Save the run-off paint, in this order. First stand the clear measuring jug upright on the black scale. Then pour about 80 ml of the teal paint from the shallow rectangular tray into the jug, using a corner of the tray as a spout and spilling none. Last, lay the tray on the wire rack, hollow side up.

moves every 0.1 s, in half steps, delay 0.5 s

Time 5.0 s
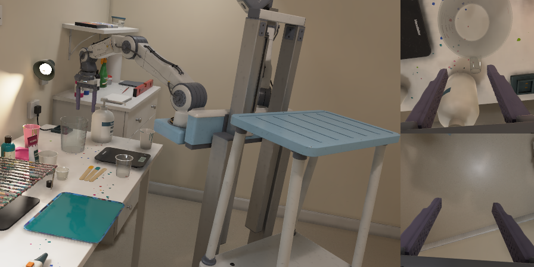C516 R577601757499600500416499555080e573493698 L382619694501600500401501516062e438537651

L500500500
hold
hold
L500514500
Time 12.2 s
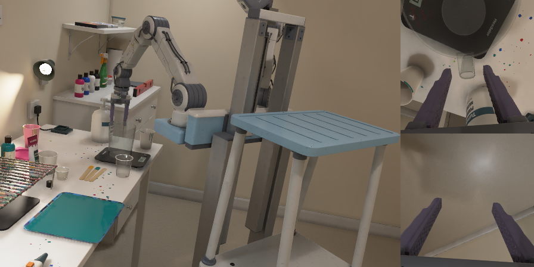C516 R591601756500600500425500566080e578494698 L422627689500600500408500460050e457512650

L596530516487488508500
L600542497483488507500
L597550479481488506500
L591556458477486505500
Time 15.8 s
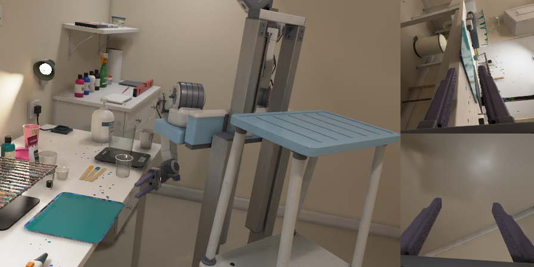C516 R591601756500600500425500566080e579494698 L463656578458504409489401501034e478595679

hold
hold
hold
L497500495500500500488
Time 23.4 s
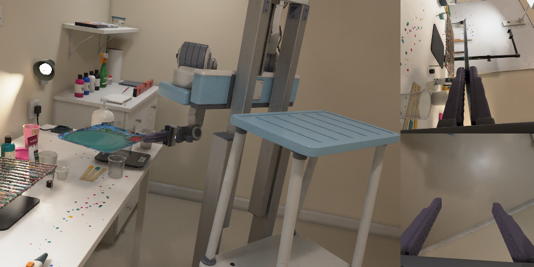C516 R591566756500600500425500566080e579458698 L463614612428499431501400501007e514547684

L510500528499506504500
L505498516
hold
hold
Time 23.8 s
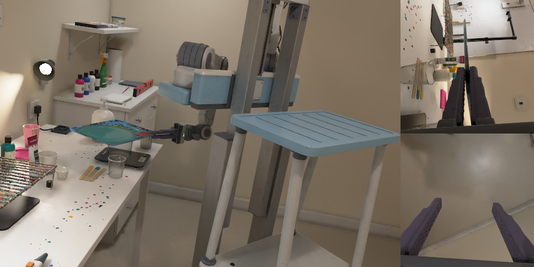C516 R591566756500600500425500566080e579458698 L468615629419499441501400501007e524544681

hold
L498498499501500504500
hold
hold
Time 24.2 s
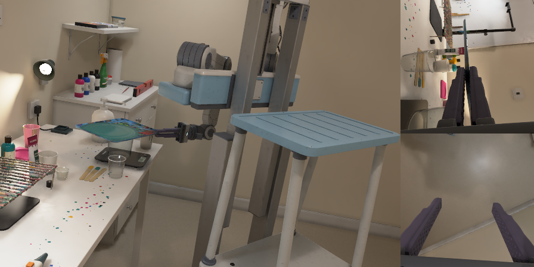C516 R591566756500600500425500566080e579458698 L470615635417498444502400501007e527543681

L501494498496500505500
L501492498492500504500
L500486500490500505500
L500482500486500506500
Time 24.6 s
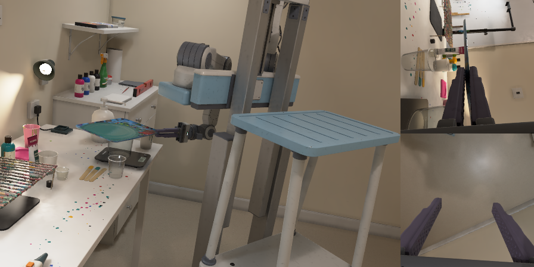C516 R591566756500600500425500566080e579458698 L470615635417498445502400501007e527543681

L500480500483500507500
L500478500481500506500
L502476501479500506500
L501478503481500506500
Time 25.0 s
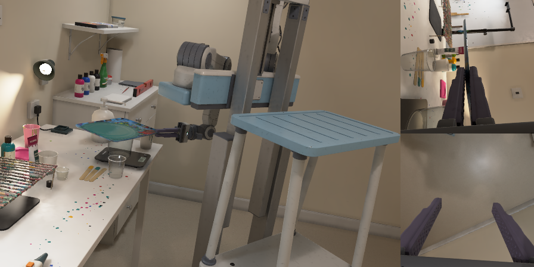C516 R591566756500600500425500566080e579458698 L470615635417497445502400502007e527544681

L501480503481500506500
L499482502485500508500
L500486500487500506500
L500488500492500506500
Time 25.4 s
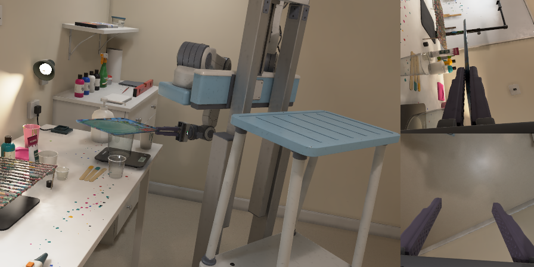C516 R591566756500600500425500566080e579458698 L470612635417491445504401510007e527545680

L500492500494500504500
hold
L500494500497500503500
hold
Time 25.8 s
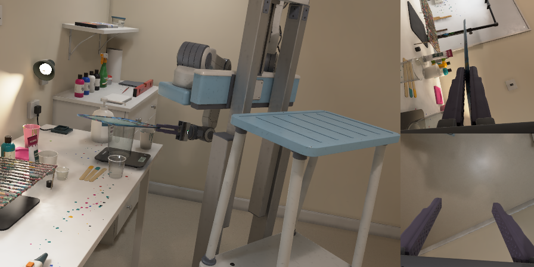C516 R591566756500600500425500566080e579458698 L470609636417484446505402520007e527546680

L500496500497500503500
L500496500
hold
L500494500
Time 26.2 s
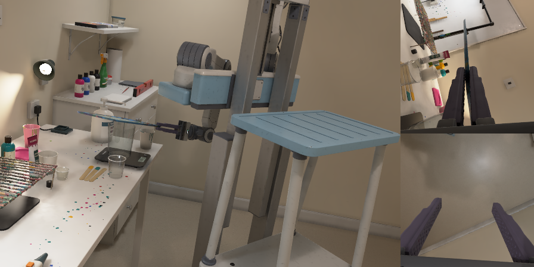C516 R591566756500600500425500566080e579458698 L470608636417482447506403524007e527547680

L500494500496500505500
hold
L500496500
hold
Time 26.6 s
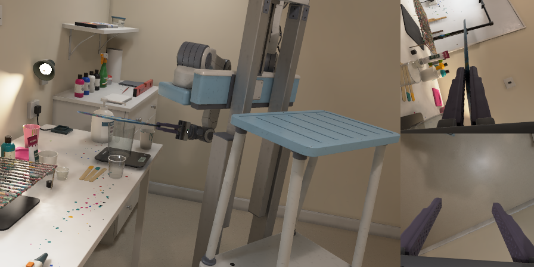C516 R591566756500600500425500566080e579458698 L470607636417482447506403525007e527546680

L500496500497500503500
hold
L500494500
hold
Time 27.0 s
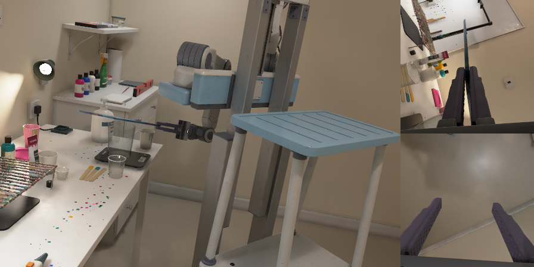C516 R591566756500600500425500566080e579458698 L470607636417481448506404526007e527547680

hold
L502496501497500503500
hold
L500494500
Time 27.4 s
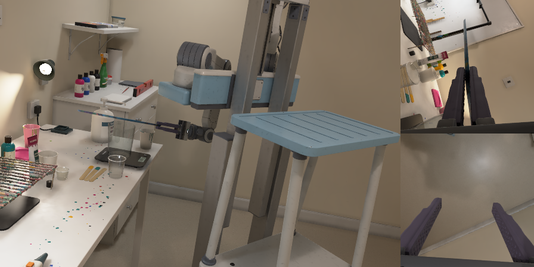C516 R591566756500600500425500566080e579458698 L470607636417480448506404527007e527547680

hold
L500494500
L500496500497500503500
hold
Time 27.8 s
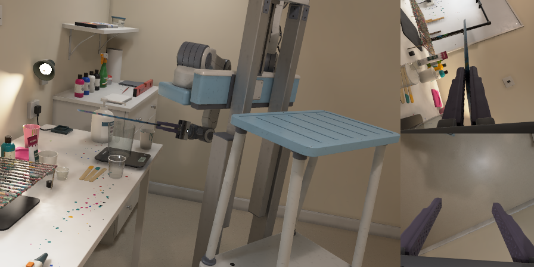C516 R591566756500600500425500566080e579458698 L470606636417480448506404528007e527546680

L500496500
hold
L500494500497500503500
L500494500
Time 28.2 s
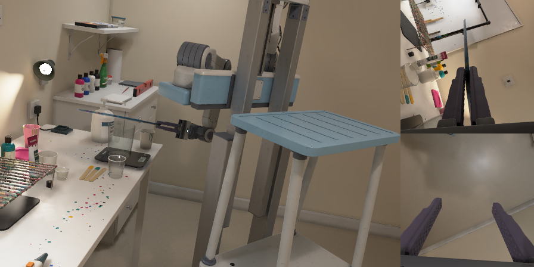C516 R591566756500600500425500566080e579458698 L470606636417480448506404528007e527546680

L500494500
L499494502
L499494502497500503500
L500494500
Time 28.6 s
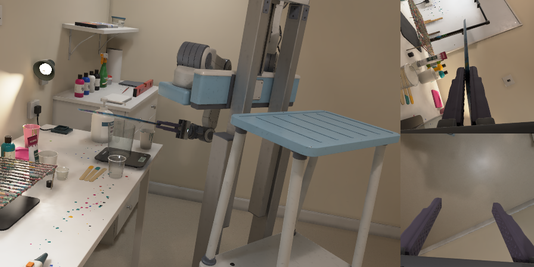C516 R591566756500600500425500566080e579458698 L470605636417479448505405529007e527546680

L500494500
L500494500
L500494500497498503500
L500494500
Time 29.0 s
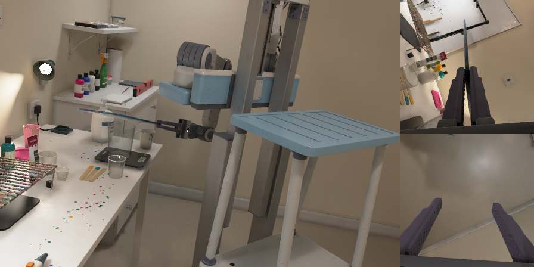C516 R591566756500600500425500566080e579458698 L470605636417479449505405530007e527546680

L500494500
L500494500
L500494500497500503500
L500494500
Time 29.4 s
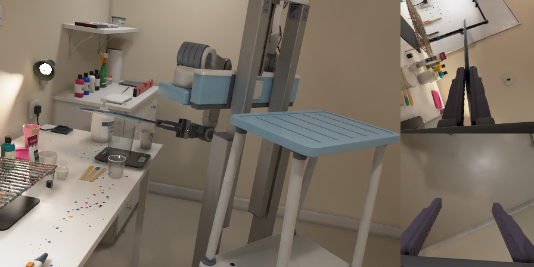C516 R591566756500600500425500566080e579458698 L470604637417479449505405531007e527545680

L500494500
L500494500
L500494500497500503500
L500494500
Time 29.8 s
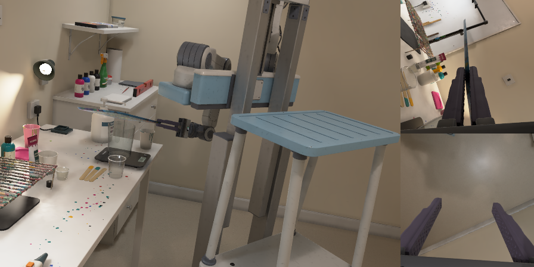C516 R591566756500600500425500566080e579458698 L470604637417478448504405532007e527545680

L500494500
L500494500497500501500
L500494500
L499494502
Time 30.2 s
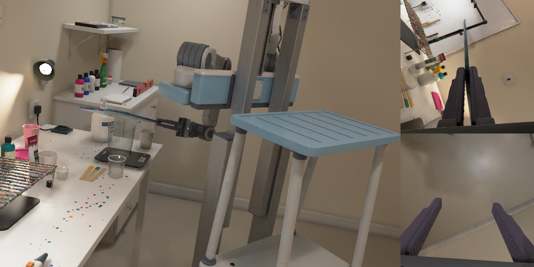C516 R591566756500600500425500566080e579458698 L470603637417478448504406533007e527545680

L499494502
L499494502497500503500
L502494501
L502494501
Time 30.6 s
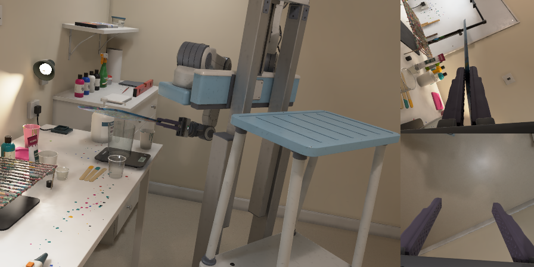C516 R591566756500600500425500566080e579458698 L470603637417478449504406535007e527544680

L500494500
L500494500499500504500
L500494500497500503500
L500494500
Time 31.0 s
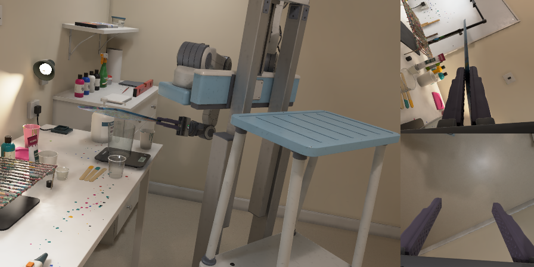C516 R591566756500600500425500566080e579458698 L470602637417478449503406535007e527543681

hold
L500494500
hold
L500494500497500503500
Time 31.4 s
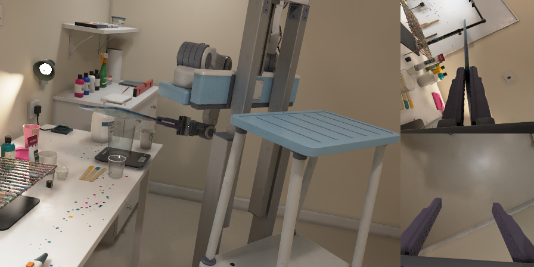C516 R591566756500600500425500566080e579458698 L470601637417478449503407536007e527543681

hold
hold
L500496500
L500496500497500503500
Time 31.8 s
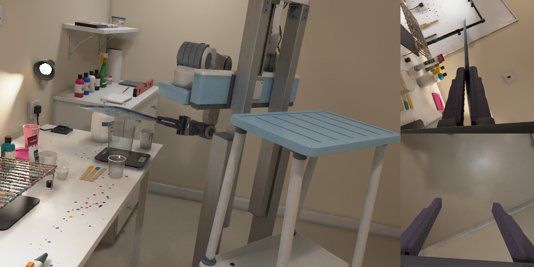C516 R591566756500600500425500566080e579458698 L470601637417478449502407537007e527543681

L499494502
hold
L500494500
hold
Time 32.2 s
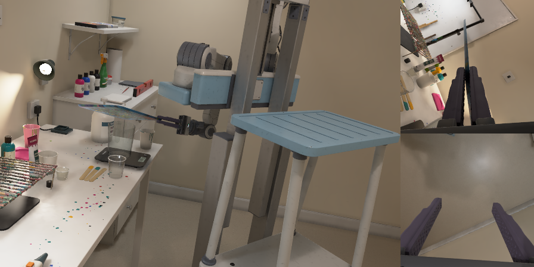C516 R591566756500600500425500566080e579458698 L470601638417477450502408538007e527542681

hold
hold
hold
hold
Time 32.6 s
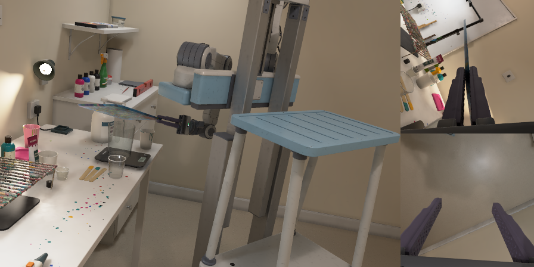C516 R591566756500600500425500566080e579458698 L470600638417477450502408539007e527542681

hold
hold
hold
hold
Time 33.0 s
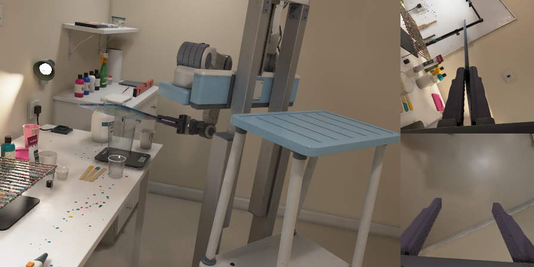C516 R591566756500600500425500566080e579458698 L470600638417477450502408539007e527542681

hold
hold
hold
hold
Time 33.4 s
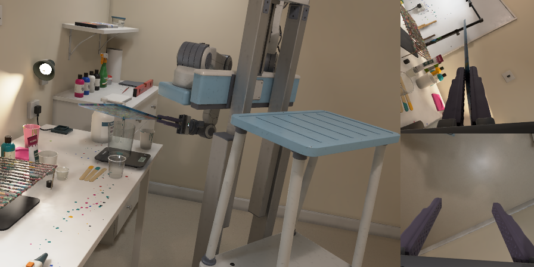C516 R591566756500600500425500566080e579458698 L470600638417477450502408539007e527542681

L500496500497500503500
hold
hold
hold
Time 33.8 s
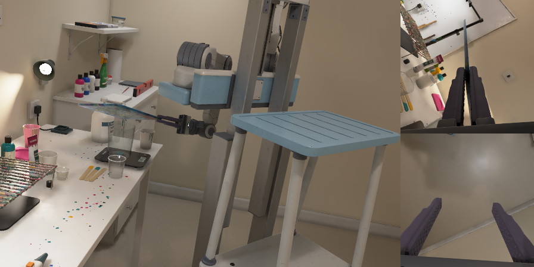C516 R591566756500600500425500566080e579458698 L470600638417477450502408539007e527542681

L500496500
hold
L500496500499500504500
hold
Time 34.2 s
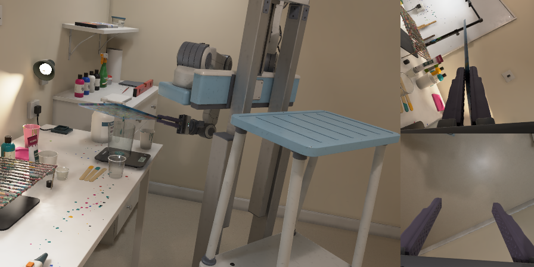C516 R591566756500600500425500566080e579458698 L470600638417477450502408540007e527542681

L500496500497500503500
hold
hold
L500496500
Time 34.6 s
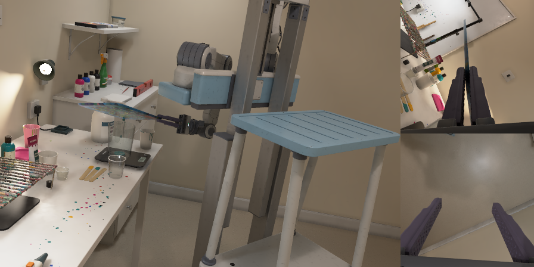C516 R591566756500600500425500566080e579458698 L470599638417477450502408540007e527542681

hold
hold
L500496500499500504500
hold
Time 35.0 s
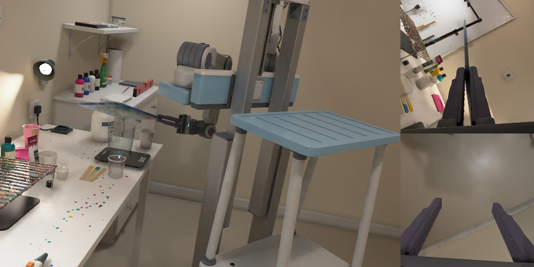C516 R591566756500600500425500566080e579458698 L470599638417476450502409541007e527542681

L502496501497500503500
hold
hold
L500496500
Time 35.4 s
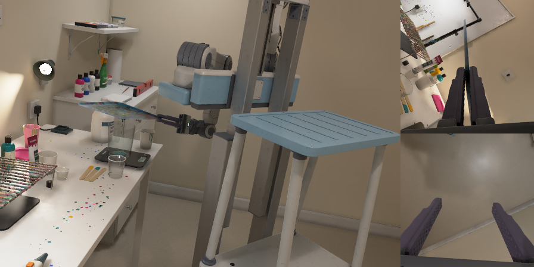C516 R591566756500600500425500566080e579458698 L470599638417476450502409541007e527542681

hold
hold
hold
hold
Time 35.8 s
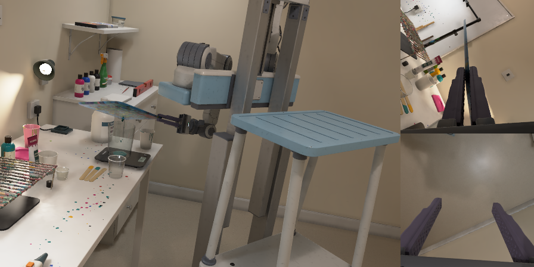C516 R591566756500600500425500566080e579458698 L470599638417476451501409542007e528542681

L500498500
hold
hold
hold
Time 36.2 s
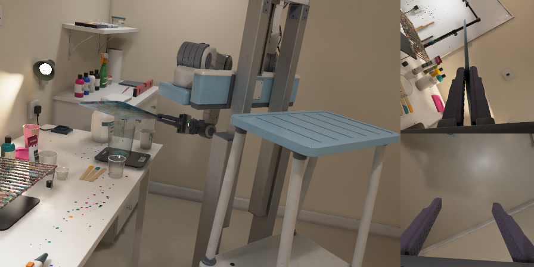C516 R591566756500600500425500566080e579458698 L470599638416475451501410543007e528542681

hold
hold
hold
hold
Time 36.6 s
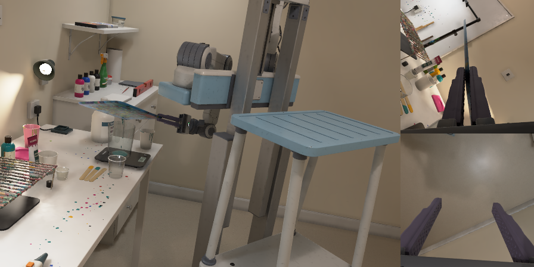C516 R591566756500600500425500566080e579458698 L470599638416475451501410543007e527542681

hold
hold
hold
hold
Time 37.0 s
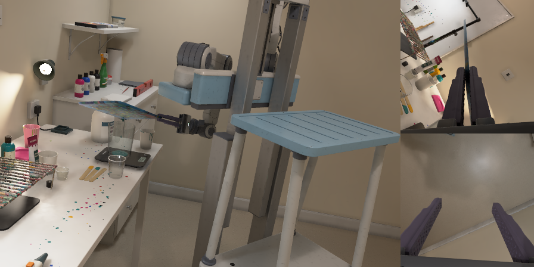C516 R591566756500600500425500566080e579458698 L470599638416475451501410543007e527542681

hold
hold
hold
hold
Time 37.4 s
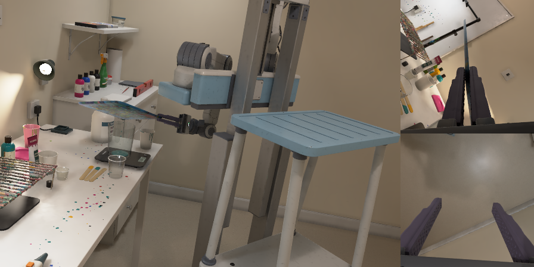C516 R591566756500600500425500566080e579458698 L470599638417475451501410543007e527542681

hold
hold
hold
hold
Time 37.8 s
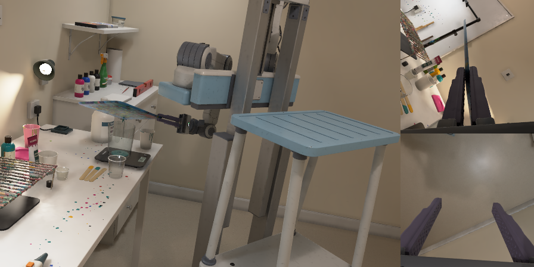C516 R591566756500600500425500566080e579458698 L470599638417475451501410543007e527542681

hold
hold
hold
hold
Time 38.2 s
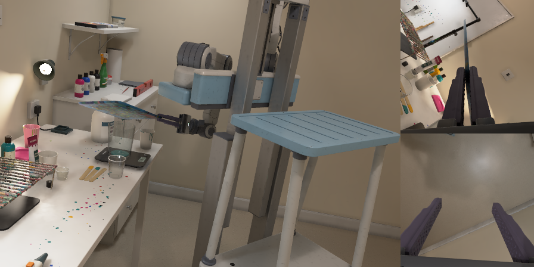C516 R591566756500600500425500566080e579458698 L470599638417475451501410543007e527542681

hold
hold
hold
hold
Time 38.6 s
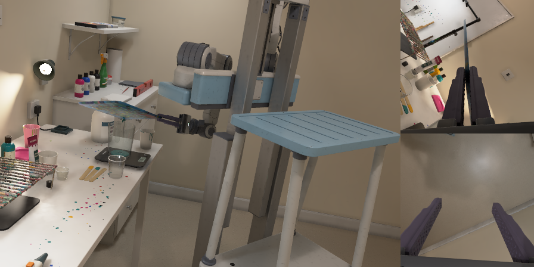C516 R591566756500600500425500566080e579458698 L470599638417475451501410543007e527542681

hold
hold
hold
hold
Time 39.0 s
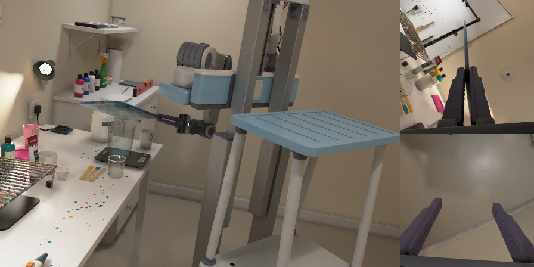C516 R591566756500600500425500566080e579458698 L470599638417475451502410543007e527542681

hold
hold
hold
hold
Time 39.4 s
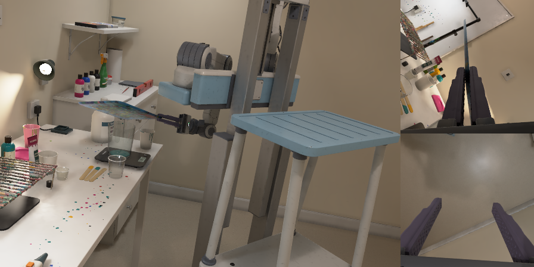C516 R591566756500600500425500566080e579458698 L470599638417475451502410543007e527542681

hold
hold
L500496500499500504500
L500496500497500503500
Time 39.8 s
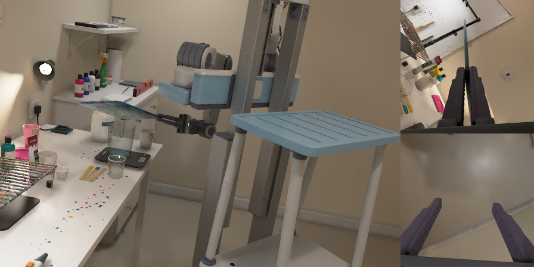C516 R591566756500600500425500566080e579458698 L470599638417475451502410543007e527542681

hold
L500496500
hold
L500494500497500503500
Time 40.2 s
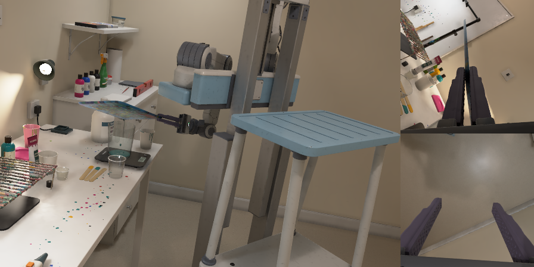C516 R591566756500600500425500566080e579458698 L470599638417475451502410543007e527542681

hold
L499494502
hold
L499496502497500503500
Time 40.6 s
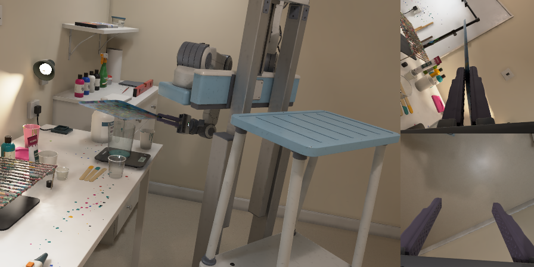C516 R591566756500600500425500566080e579458698 L470598638416475451501410544007e527542681

L502496501
L502496501
hold
L500496500499500504500
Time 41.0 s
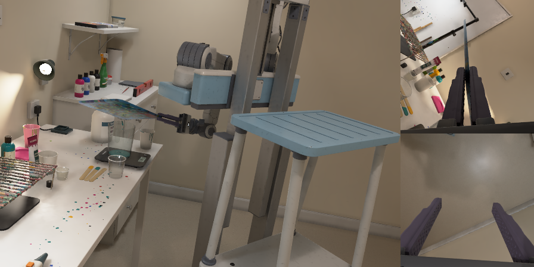C516 R591566756500600500425500566080e579458698 L470598639416474451501411545007e527542681

L500494500
L500494500497500503500
hold
L499496502
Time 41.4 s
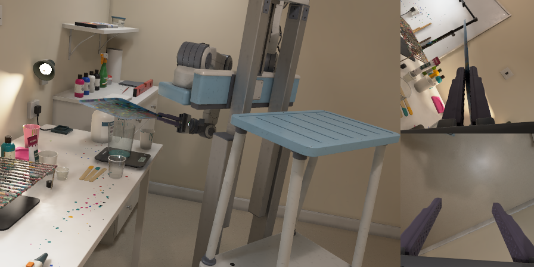C516 R591566756500600500425500566080e579458698 L470598639416474452501411546007e528542681

L499496502497500503500
hold
hold
hold
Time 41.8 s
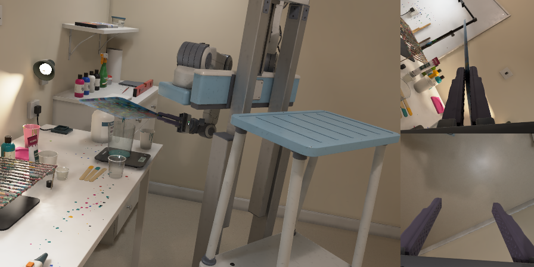C516 R591566756500600500425500566080e579458698 L470597639417473452502411546007e528542681

hold
hold
hold
hold
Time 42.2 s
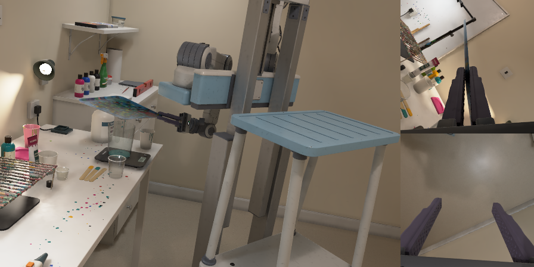C516 R591566756500600500425500566080e579458698 L470597639416473452501412548007e527542681

hold
hold
hold
hold
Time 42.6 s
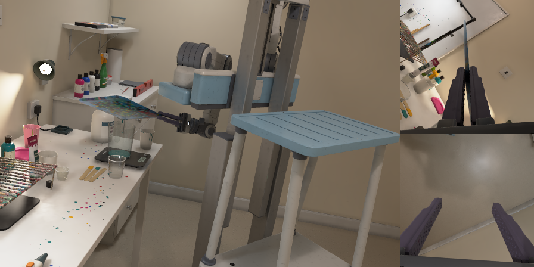C516 R591566756500600500425500566080e579458698 L470597639416473452501412548007e527542681

hold
hold
L500496500
hold
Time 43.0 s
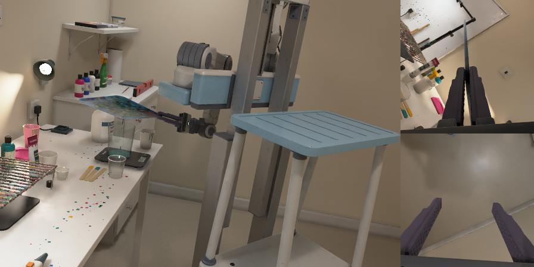C516 R591566756500600500425500566080e579458698 L470597639416473452501412548007e527542681

L500496500499500504500
L500496500
L500496500
L500496500497500503500
